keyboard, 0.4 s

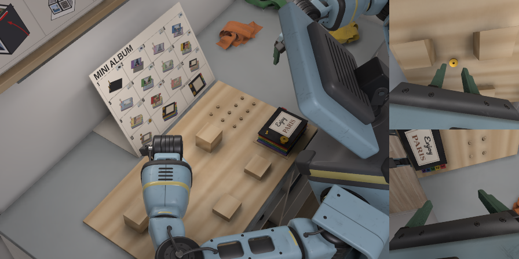R 309 1068 1159, 1 100 1, -82 0 57, 110. L -67 1158 742, -1 100 -1, 83 2 56, 37. Base. Camera 1224, 0 76 65, 100 0 0

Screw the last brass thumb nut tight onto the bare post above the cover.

L> a1 f10 s1 q1
